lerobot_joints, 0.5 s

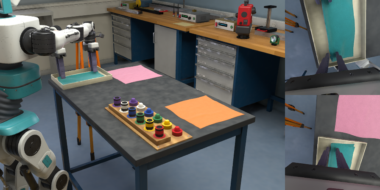R joints 85 -12 -89 16 -98 92 -122, 605 -63 2, -6 -11 -99, -49 -86 13, 28. L joints 83 23 -91 96 -91 82 42, 431 37 0, -7 -11 -99, -49 -86 13, 28. Torso joints 355. Base. Camera -933 -1235 628, 81 44 -39, 47 -88 -2
{"right_j1.pos": 84.6, "right_j2.pos": -11.8, "right_j3.pos": -88.9, "right_j4.pos": 16.2, "right_j5.pos": -97.5, "right_j6.pos": 91.8, "right_j7.pos": -121.9, "right_grip.pos": 22, "left_j1.pos": 82.7, "left_j2.pos": 23.5, "left_j3.pos": -90.7, "left_j4.pos": 96.0, "left_j5.pos": -91.3, "left_j6.pos": 82.0, "left_j7.pos": 42.2, "left_grip.pos": 22, "t1.pos": 354.7, "forward.pos": 0.0, "left.pos": 0.0, "turn_left.pos": 0.0}

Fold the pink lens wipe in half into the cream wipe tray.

{"right_j1.pos": 85.3, "right_j2.pos": -5.3, "right_j3.pos": -87.0, "right_j4.pos": 28.6, "right_j5.pos": -96.3, "right_j6.pos": 89.4, "right_j7.pos": -116.3, "right_grip.pos": 22, "left_j1.pos": 85.5, "left_j2.pos": 22.6, "left_j3.pos": -91.8, "left_j4.pos": 96.6, "left_j5.pos": -92.9, "left_j6.pos": 85.4, "left_j7.pos": 44.3, "left_grip.pos": 22, "t1.pos": 354.8, "forward.pos": 0.0, "left.pos": 0.0, "turn_left.pos": 0.0}
